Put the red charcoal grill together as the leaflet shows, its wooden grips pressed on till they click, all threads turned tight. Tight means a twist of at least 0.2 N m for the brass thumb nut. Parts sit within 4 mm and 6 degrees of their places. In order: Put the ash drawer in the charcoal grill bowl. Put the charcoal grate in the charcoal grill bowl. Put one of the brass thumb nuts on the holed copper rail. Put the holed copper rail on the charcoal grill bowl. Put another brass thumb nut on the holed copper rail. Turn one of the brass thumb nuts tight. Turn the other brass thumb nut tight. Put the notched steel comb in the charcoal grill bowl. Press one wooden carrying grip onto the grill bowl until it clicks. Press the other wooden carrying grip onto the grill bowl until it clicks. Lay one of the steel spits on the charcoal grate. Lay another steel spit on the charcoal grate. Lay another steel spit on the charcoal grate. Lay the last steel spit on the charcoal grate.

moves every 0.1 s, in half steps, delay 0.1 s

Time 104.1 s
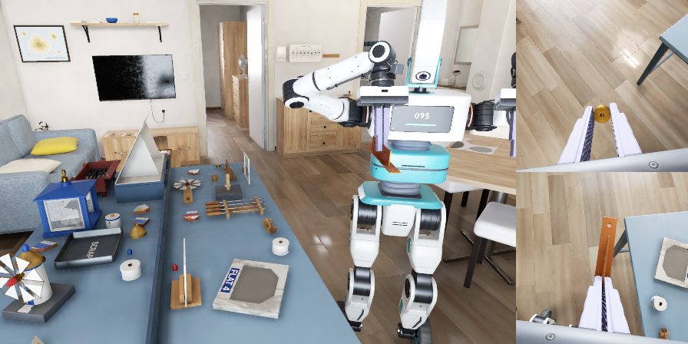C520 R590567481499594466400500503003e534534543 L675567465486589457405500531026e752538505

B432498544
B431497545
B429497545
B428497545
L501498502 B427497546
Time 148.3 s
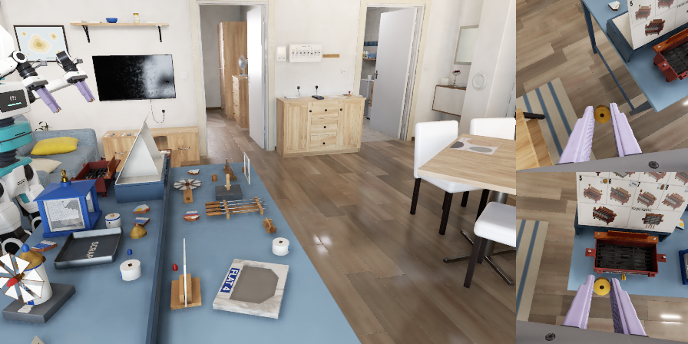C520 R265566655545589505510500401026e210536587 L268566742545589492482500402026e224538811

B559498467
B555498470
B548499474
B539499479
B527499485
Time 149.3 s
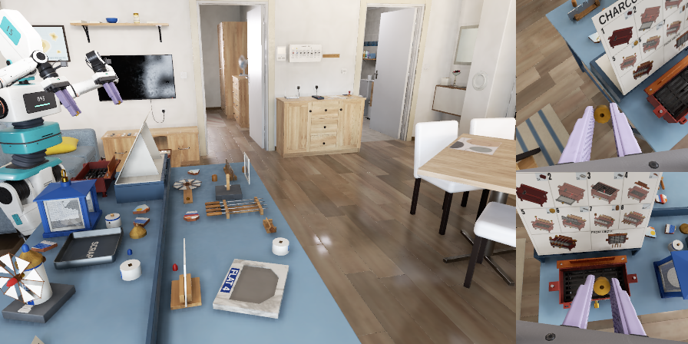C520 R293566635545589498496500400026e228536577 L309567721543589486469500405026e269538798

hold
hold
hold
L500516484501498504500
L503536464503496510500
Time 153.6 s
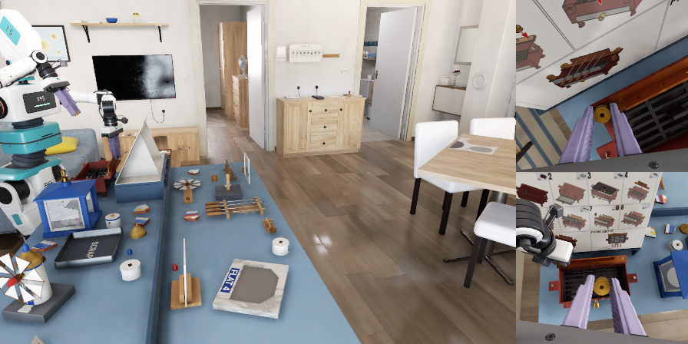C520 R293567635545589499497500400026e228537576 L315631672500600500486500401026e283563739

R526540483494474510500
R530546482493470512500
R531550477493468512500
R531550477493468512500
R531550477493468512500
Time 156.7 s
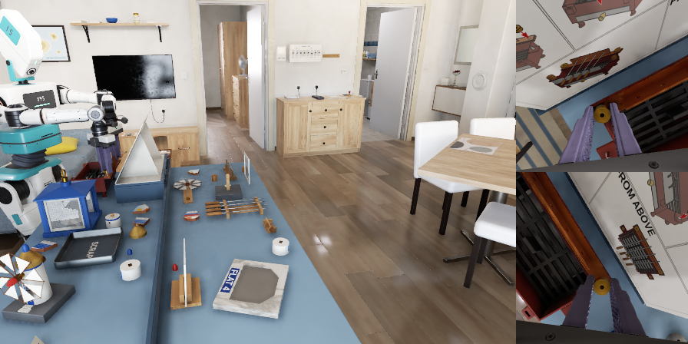C520 R327629613500600500588500453026e253562598 L315631672500600500486500401026e283563740

hold
R500504500
R502508499
R502510499
R500510500
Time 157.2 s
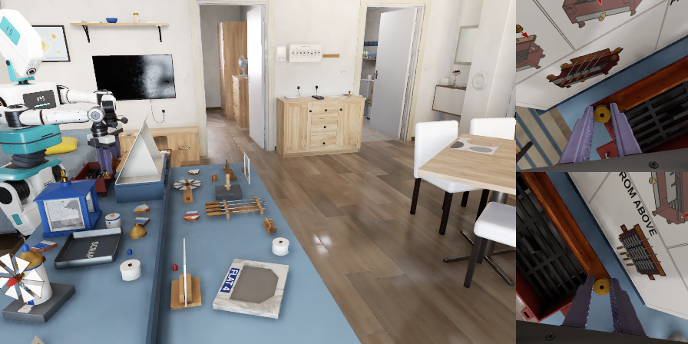C520 R327630613500600500588500453026e253562598 L315631672500600500486500401026e283563740

R500510500
R499510498499500502500
hold
R502500499500500500500 L502500499
R500500500
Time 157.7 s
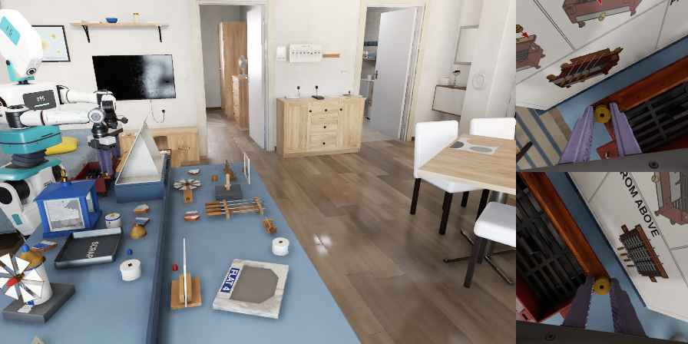C520 R327631613500600500588500453026e253563599 L315631672500600500486500401026e283563739

hold
hold
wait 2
R500500500500506500500 L502500499500508500500
R499502498500544500500 L502500499500546500500
R499502498500586500500 L502502499500584500500
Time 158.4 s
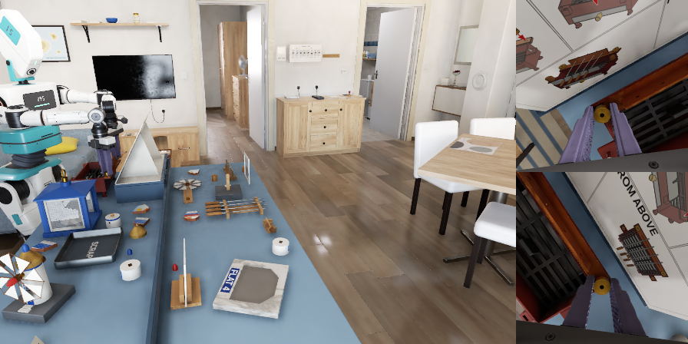C520 R327631613500600500580500441026e253563598 L315631672500600500471500404026e283563739

R499502498501604502500 L502502499500602500500
R498502501501606502500 L502502501500606500500
R498502501498606501500 L502502501500608500500
R498502501500606500500 L502502501500608500500
R498502501500606500500 L502502501500606500500
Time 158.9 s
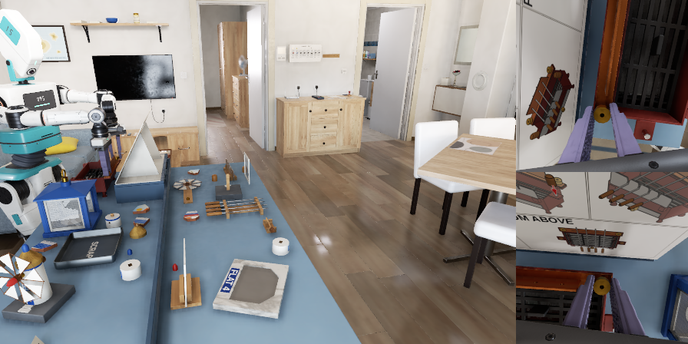C520 R327631613500600500503500400026e253563599 L315631671500600500407500463026e283562740

R498502501501604502500 L502502501500606500500
R499502502501604502500 L505502503500608500500
R499502502501606502500 L505502503502608499500
R499502502500606500500 L505502503502606499500
R499502502500606500500 L507502502500606500500
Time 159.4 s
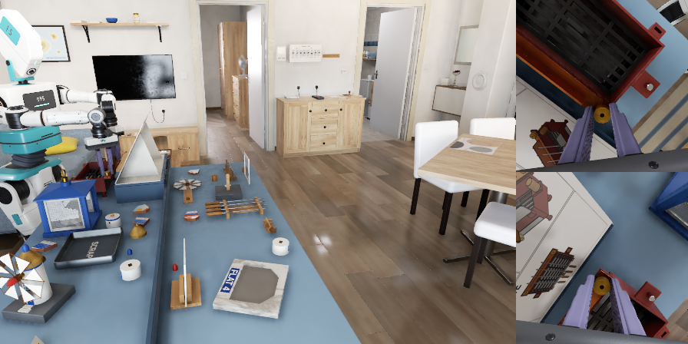C520 R327631613500600500417500445026e253563599 L314631671500600500420500559026e283562740

R499502504501606502500 L506502500500606500500
R499502504501606502500 L506502500500606500500
R501502504502606499500 L506502500499608498500
R501502504502606499500 L508502500499608498500
R501502504500606500500 L508502500499606498500
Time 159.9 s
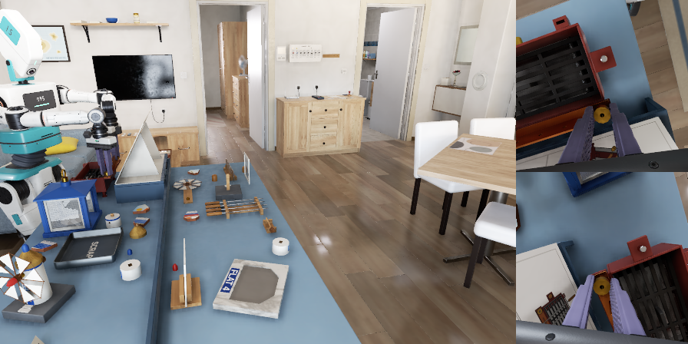C520 R326631613500600500414500551026e253564599 L314631672499600500518500598026e283562740

R501502504500598500500 L508502498499598498500
R503502503500560500500 L508502498499562498500
L508502498499522498500
R503502503502502499500
hold
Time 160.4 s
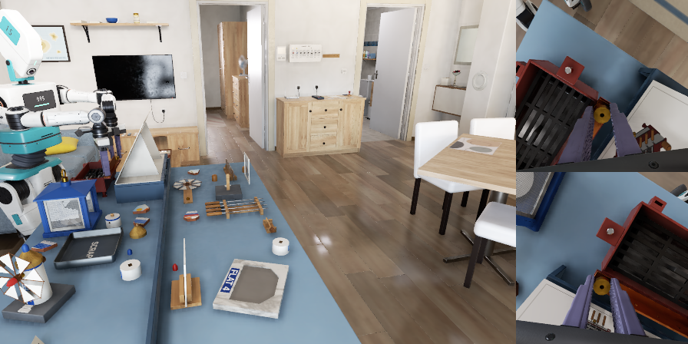C520 R326631613499600499447500585026e253564599 L314631672499600501561500579026e283562739

L502502499500500500500
hold
hold
hold
L500500500
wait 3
R503502503500498500510 L500500500500500500510
R503502503500498500507 L500500500500500500507
hold
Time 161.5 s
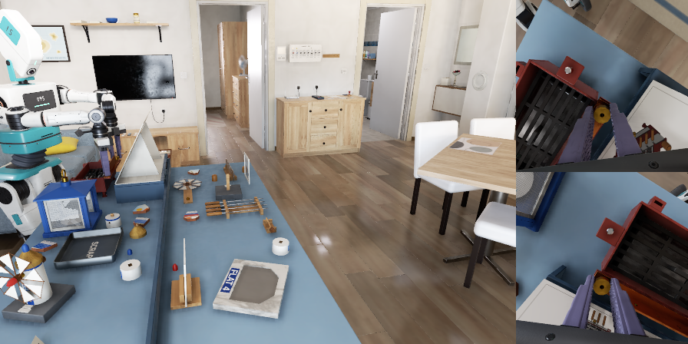C520 R326631613499600499447500585026e253564599 L314631672499600501561500579027e283562740

hold
hold
R499500498502472499500 L504500499499474498500
R499500498502428499500 L506502498499432498500
R500500500500402500500 L504502499499406498500
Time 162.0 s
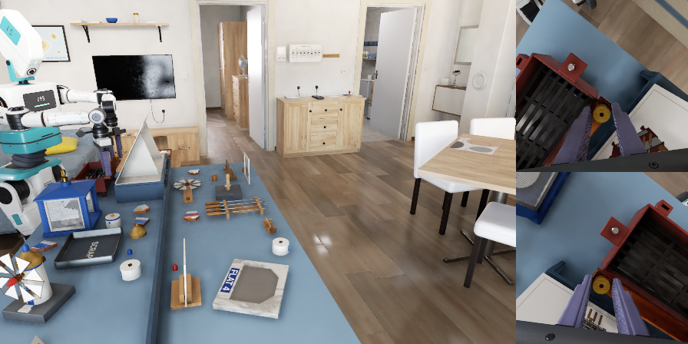C520 R326632613499600500433499575033e253564599 L315631672500600500548500588033e283562740

R502498501499396498500 L501502498500400500500
R500498500500394500500 L500500500500398500500
R499500498500394500500 L500500500500398500500
R500500500500394500500 L500500500500400500500
R500500500500394500500 L500500500500400500500
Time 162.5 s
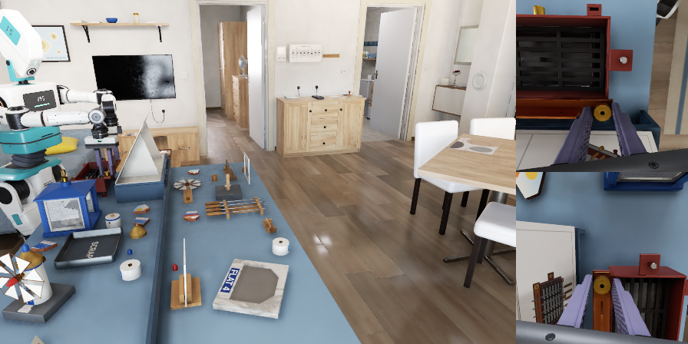C520 R326631613500600500401500484033e253564599 L315631672500600501455499590033e283562739

R500500500500394500500 L500500500499398498500
R500502500500394500500 L500500500499398498500
R500500500500396500500 L500500500498400501500
R500500500500396500500 L500500500498400501500
R500500500500394500500 L500500500500398500500
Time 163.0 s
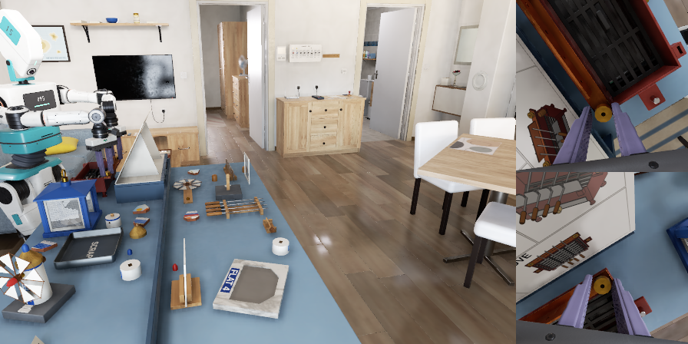C520 R326631613500600500461499408033e253564599 L315631672500600500401500514033e283562739

R500500500500394500500 L500500500500398500500
R500500500501394502500 L500500500500398500500
R500500500501394502500 L500500500499400498500
R500500500502394499500 L500500500499400498500
R500500500502394499500 L500500500500398500500
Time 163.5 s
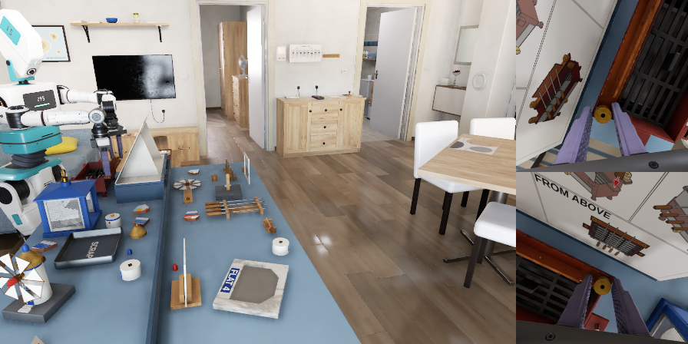C520 R326631613500600500566500425033e253563599 L315631672501600500440500420033e283562740

R500500500500396500500 L500500500500398500500
R500500500500396500500 L500500500500400500500
R500500500500394500500 L500500500500400500500
R500500500500394500500 L500500500500398500500
R500500500500394500500 L500500500500398500500
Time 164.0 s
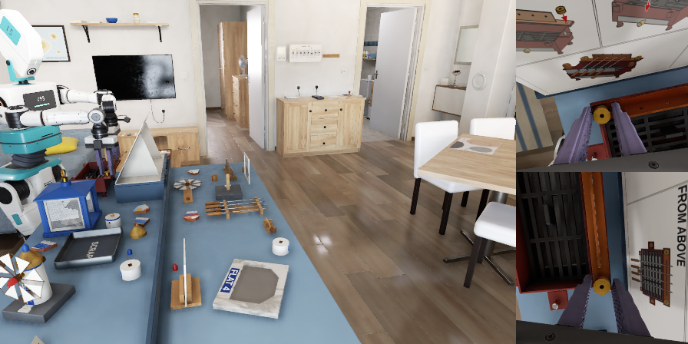C520 R326631613500600500600500506033e253563598 L315631672500600500523500403033e283562740

R500500500500394500500 L500500500500400500500
R500500500500394500500 L500500500500400500500
R500500500500396500500 L500500500500398500500
R500500500500396500500 L500500500500398500500
R500500500500394500500 L500500500500400500500
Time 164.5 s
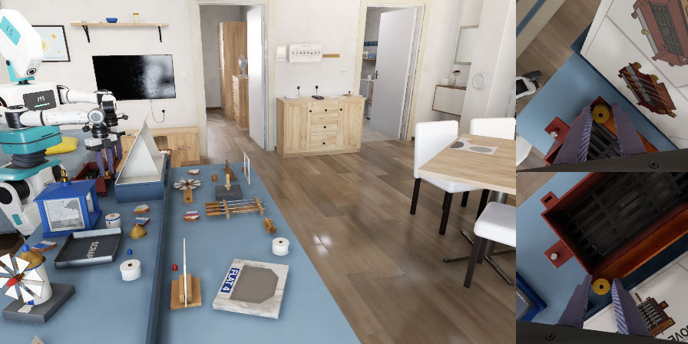C520 R326631613500600500548500588033e253563598 L315631672500600500594500465033e283563740

R500500500498422501500 L500500500500426500500
R500500500498466501500 L500500500500468500500
hold
R500500500500500500467 L500500500500500500467
hold
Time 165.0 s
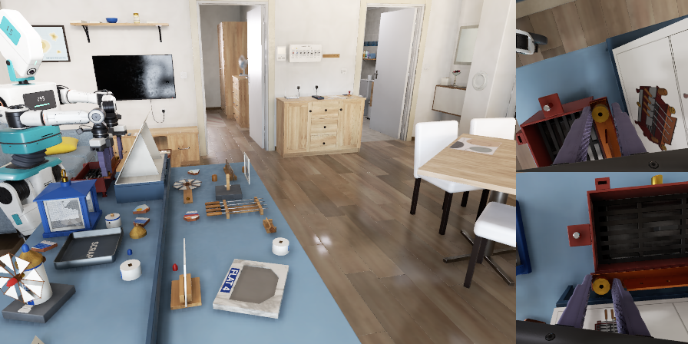C520 R326631613500600500504500600033e253563599 L315631672500600500600500507033e283563740

hold
hold
hold
hold
hold
hold
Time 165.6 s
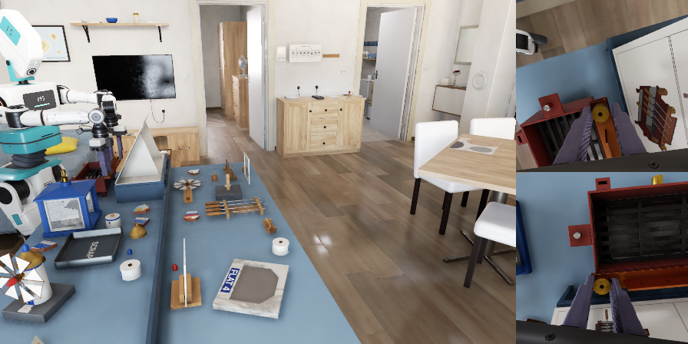C520 R326631613500600499504501600026e253563599 L315631672500600500600500507032e283563740

L504500501
R501500502500528500500 L504500501499528498500
R501500502502572499500 L504500501499572498500
R501500502502598499500 L504500501499598498500
R501500502500606500500 L504500501499604498500
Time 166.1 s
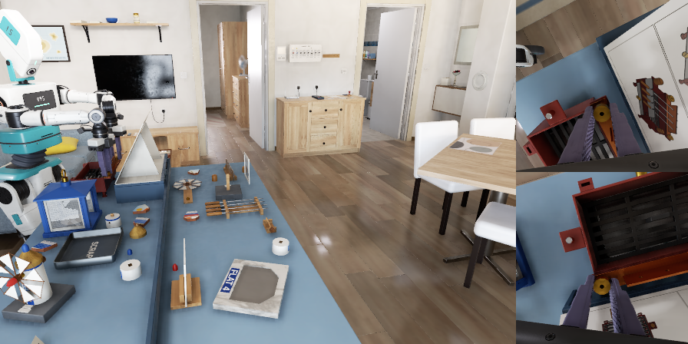C520 R326631613500600500529500596026e253563599 L314631672500600500598500481026e283563740

R501500502500606500500 L504500501499606498500
R501500502500606500500 L504500501499608498500
R501500502500606500500 L506500500500608500500
R501500502500606500500 L506500500500606500500
R501500502500606500500 L506500500499606498500
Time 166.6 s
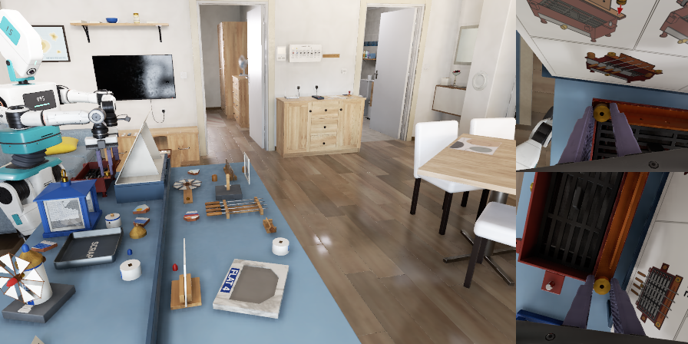C520 R326631613500600500597501525026e253563599 L314631672499600500536501407026e283563739

R501500502500606500500 L506500500499608498500
R501500502500606500500 L506500498499608498500
R501500502499606498500 L506500498499606498500
R501500502499606498500 L506500498498606499500
R501500502500604500500 L506500498498608501500
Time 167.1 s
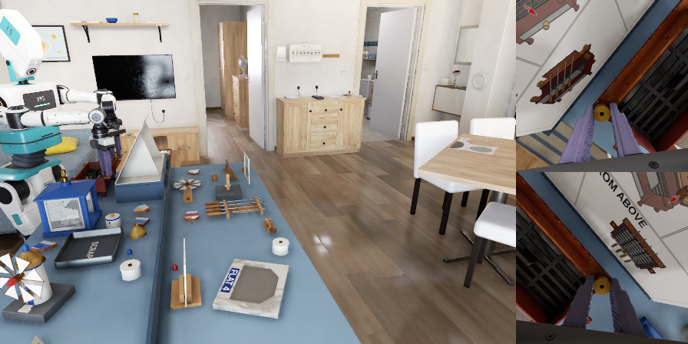C520 R326632613500600500572500431026e253563599 L314632672500600501440501420026e283562739

R501500502500604500500 L506500498500608500500
R501502502500606500500 L506500498499606498500
R501502502500606500500 L505500497498606499500
R501502502500606500500 L505500497498608501500
R501502502500606500500 L503500497498608501500
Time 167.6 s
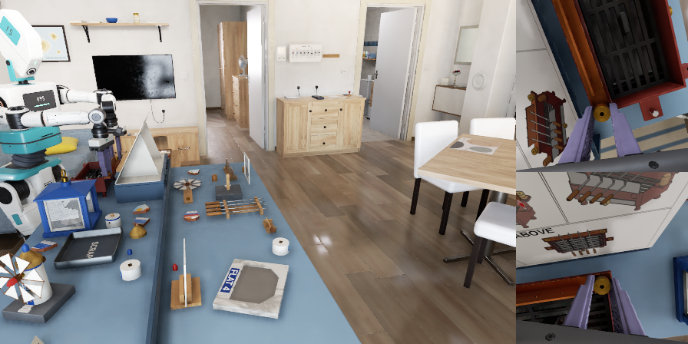C520 R326632613500600500480500402026e253564599 L314632672500600501400500508026e283562739

R501502502500606500500 L503500497498606501500
R501502502500606500500 L503500497500606500500
R501502502500606500500 L503500497500608500500
R501502502500606500500 L504500499500608500500
R501502502500606500500 L504500499500606500500
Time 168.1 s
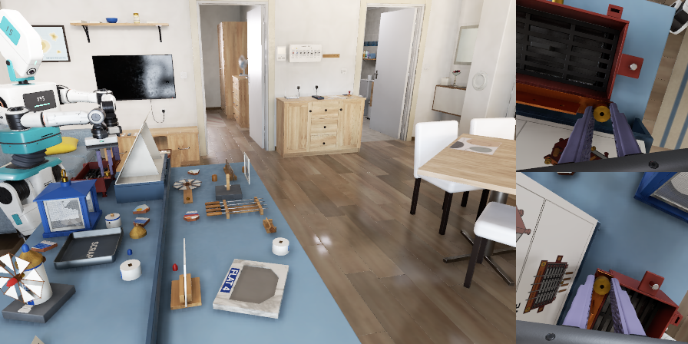C520 R326632613500600500403500475026e253565599 L315632672500600501464499593026e283562740

R501502502500606500500 L502500499500606500500
R501502502500606500500 L502500499500608500500
R501502502500606500500 L502500499500608500500
R501502502500604500500 L502500499500606500500
R501502502500576500500 L502500499500578500500
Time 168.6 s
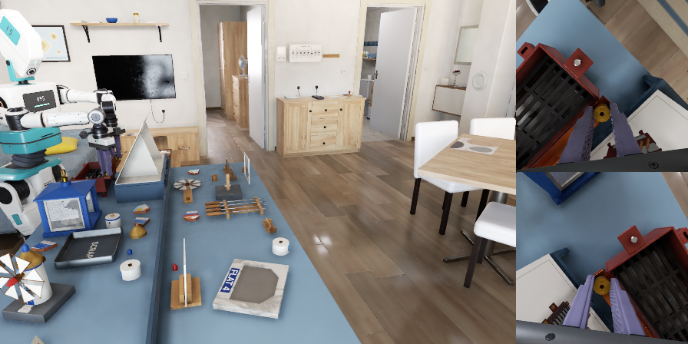C520 R326632613500600500422500562026e253565599 L315632672500600500553500585026e283562740

R501502502500534500500 L502500501500534500500
hold
hold
R501502502500500500510 L502500501500498500510
R501502502500500500507 L502500501500498500507
hold
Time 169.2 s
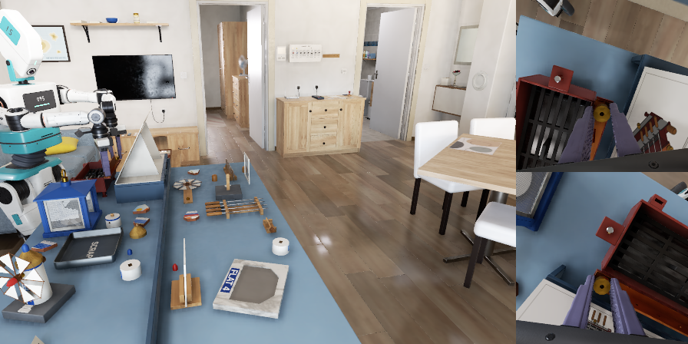C520 R326632613500600500448500585026e253565599 L314632672500600500579500561026e283561740

hold
hold
hold
R499500498500490500500 L499502498500490500500
R499500498500450500500 L500502500500450500500
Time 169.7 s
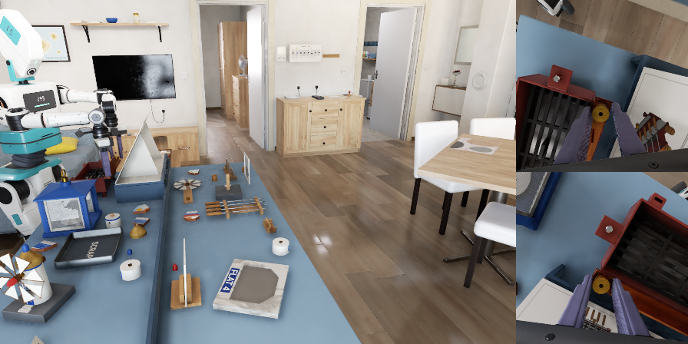C520 R326632614500600500448500585033e253565599 L315632672500600500579500562033e283561740

R499500498500412500500 L500500500500412500500
R500498500500396500500 L500500500500398500500
R500498500500394500500 L500500500500396500500
R500500500500394500500 L500500500500394500500
R502502499500394500500 L500500500500394500500
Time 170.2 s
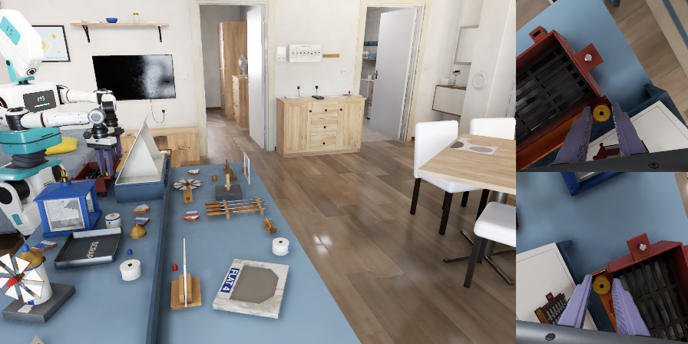C520 R326632613500600500401500515033e253565599 L315632672500600501504499600033e283562739

R502500499500394500500 L500500500500394500500
R500500500500394500500 L500500500498394501500
R500500500500394500500 L500500500498394499500
R500500500500394500500 L500500500499394498500
R500498500500394500500 L500500500500394500500
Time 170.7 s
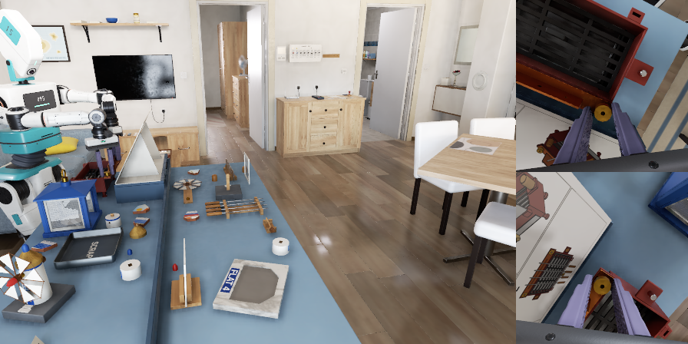C520 R326632613499600500436499424033e253564599 L315632672501600500417500556033e283562740

R500500500500394500500 L500500500500394500500
R500500500502396499500 L500500500500394500500
R500500500502396499500 L500500500500396500500
R500500500500394500500 L499500498500396500500
R500500500500394500500 L499500498500394500500
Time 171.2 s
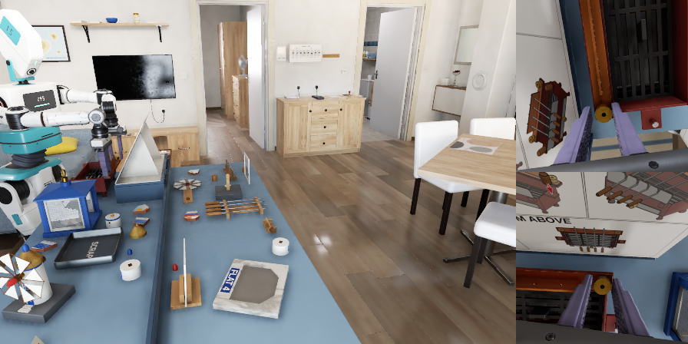C520 R326632613500600500521500402033e253564599 L315632672500600501405500469033e283562739

R500500500500394500500 L500500500499394498500
R500500500500394500500 L501500502499394498500
R500500500500394500500 L501500502500394500500
R500500500500394500500 L500500500500394500500
R500500500501394502500 L499500498499394498500
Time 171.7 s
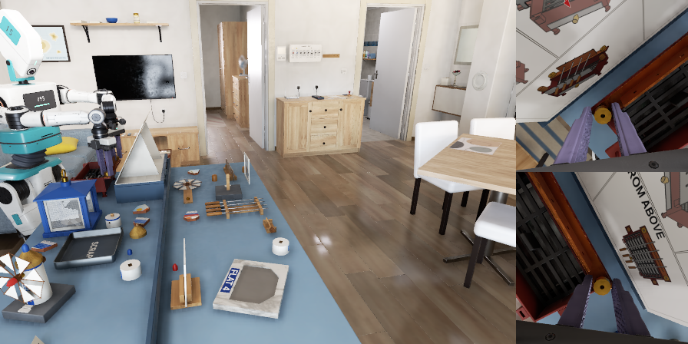C520 R326632613500600500594500466033e253564599 L315632672500600501477501403033e283562739

R500500500501394502500 L499500498499394498500
R500500500500394500500 L500500500500394500500
R500500500500394500500 L500500500500394500500
R500500500500394500500 L500500500500394500500e499508502
R500500500500394500500 L500500500500394500500
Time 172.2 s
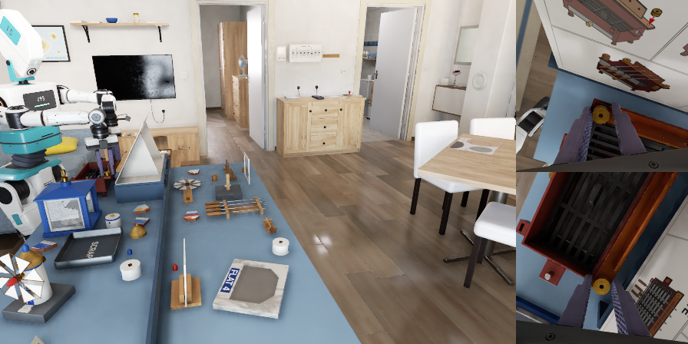C520 R327632613500600500571500570033e253563599 L315632671500600501578500437033e283563739

R500500500500394500500 L501500502500394500500
R500500500500404500500 L498500501500406500500
R500500500500444500500 L500500500500444500500
L500500500
hold
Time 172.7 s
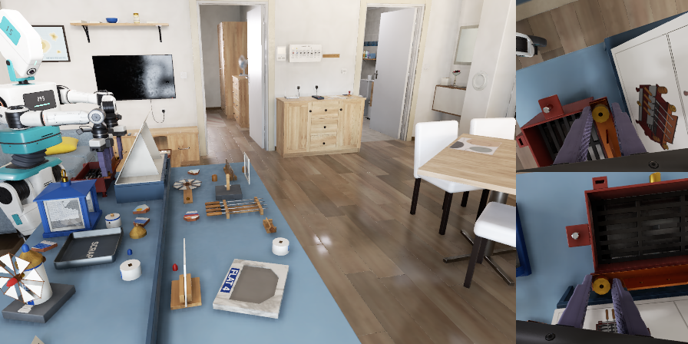C520 R326632613500600500503500600033e253563598 L315632672500600500600500508033e283563739

R500500500500500500467 L500500500500500500467
hold
hold
hold
L504500501
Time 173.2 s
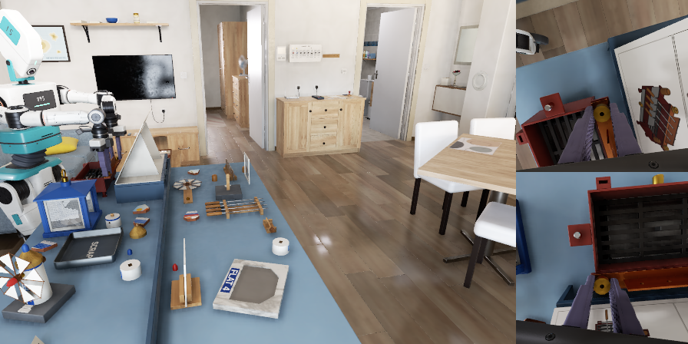C520 R326632613500600500503500600025e253563599 L314632672499600501600501508026e283564739

hold
R501500502500510500500 L504500501499510498500
R501500502500550500500 L504500501499550498500
R501500502500588500500 L504500501499588498500
R501500502500602500500 L504500501499604498500
R501500502500606500500 L504500501500608500500
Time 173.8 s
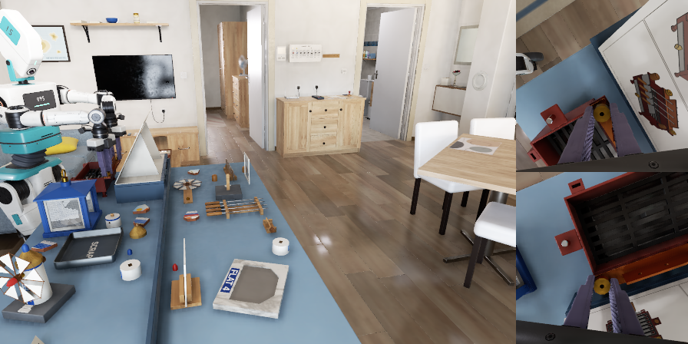C520 R326632613500600500538500592025e253563599 L314632672500600501596500472026e283563739

R501500502500606500500 L504500501500608500500
R501500502500606500500 L506500500499606498500
R501500502500606500500 L506500500500606500500
R501500502500606500500 L506500500500608500500
R501500502500606500500 L506500500499608498500
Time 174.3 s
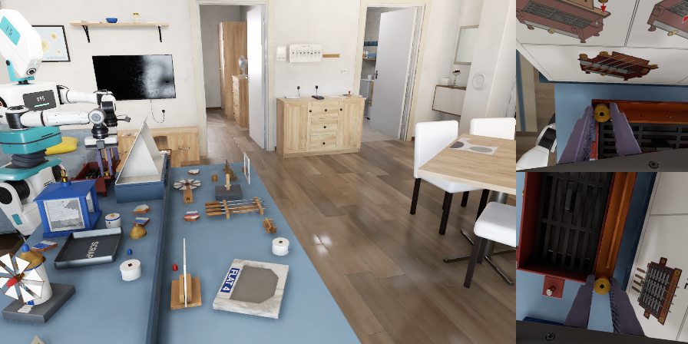C520 R326632613500600500600500506025e253564599 L314632672499600501517501402026e283563739

R501500502500606500500 L506500500498606499500
R501500502500606500500 L506500498498606499500
R501500502500606500500 L506500498499608498500
R501500502500606500500 L506500498500608500500
R501500502500606500500 L506500498498608501500
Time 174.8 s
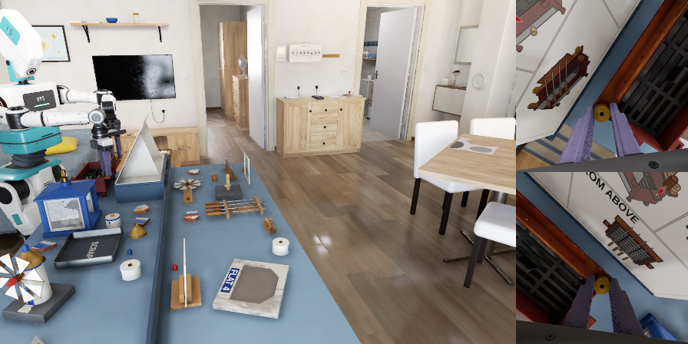C520 R326632613499600500565500424025e253564599 L314632672500600501433501426026e283562740

R501500502500604500500 L506500498498608499500
R501500502498604501500 L506500498498606499500
R501500502498606501500 L506500498500606500500
R501500502500606500500 L503500497500608500500
R501500502500606500500 L503500497500608500500
